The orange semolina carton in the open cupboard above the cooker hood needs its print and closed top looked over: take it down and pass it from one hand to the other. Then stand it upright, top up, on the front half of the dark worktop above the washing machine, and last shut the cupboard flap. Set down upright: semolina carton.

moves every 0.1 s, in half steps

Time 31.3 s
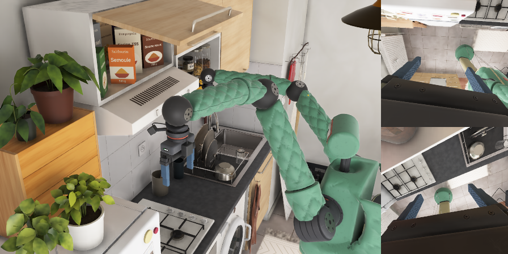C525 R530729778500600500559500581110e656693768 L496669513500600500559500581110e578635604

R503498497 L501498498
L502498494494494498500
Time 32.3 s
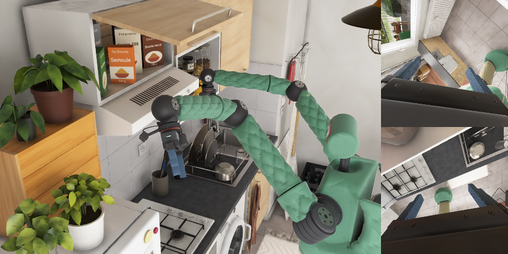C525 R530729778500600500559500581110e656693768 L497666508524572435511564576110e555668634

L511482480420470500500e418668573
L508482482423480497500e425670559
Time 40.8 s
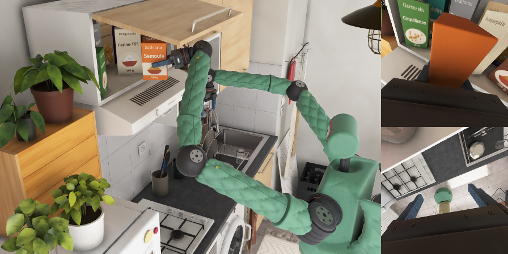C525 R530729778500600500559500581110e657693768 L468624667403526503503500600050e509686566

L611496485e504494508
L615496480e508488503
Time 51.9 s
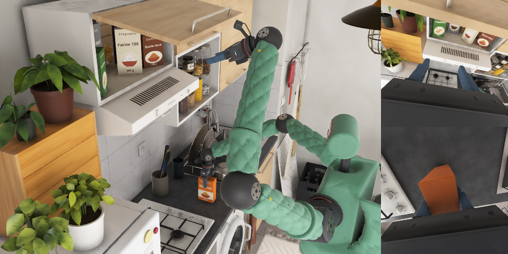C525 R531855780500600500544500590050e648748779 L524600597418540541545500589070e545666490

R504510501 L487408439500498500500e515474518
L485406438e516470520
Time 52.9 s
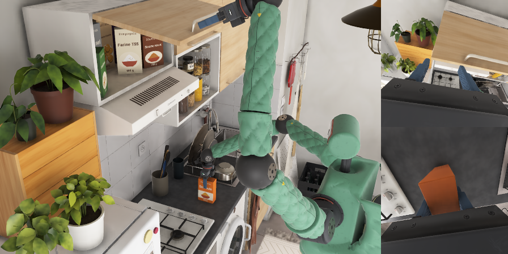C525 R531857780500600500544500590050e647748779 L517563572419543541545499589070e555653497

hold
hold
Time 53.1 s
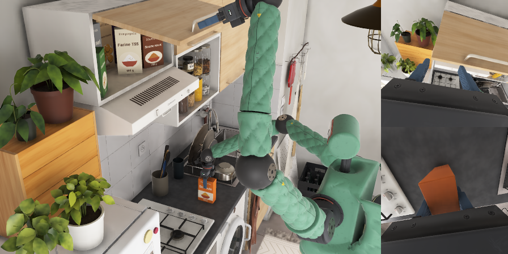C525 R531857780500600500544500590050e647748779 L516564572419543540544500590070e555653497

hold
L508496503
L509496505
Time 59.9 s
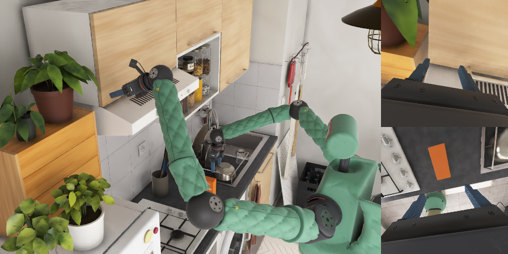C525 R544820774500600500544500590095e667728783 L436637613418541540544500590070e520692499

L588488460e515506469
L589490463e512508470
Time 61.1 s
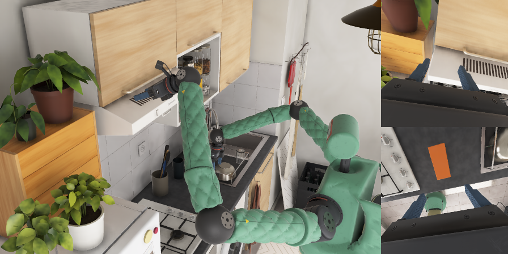C525 R544820774500600500544500590095e667728783 L458635602418542540544500590070e526694486

hold
hold
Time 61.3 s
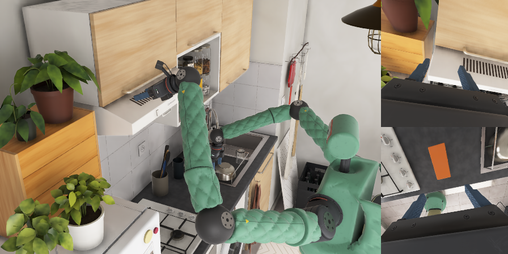C525 R544820773500600500544500590095e667728783 L458635602418542540544500590070e526694486

hold
hold
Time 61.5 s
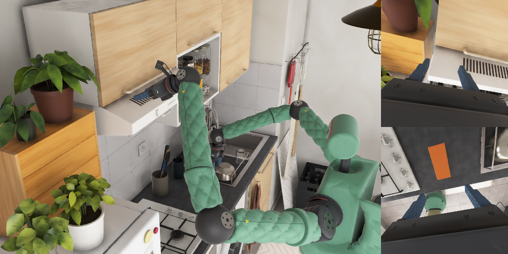C525 R544820774500600500544500590095e667728783 L458635602418542540544500590070e526694486

done
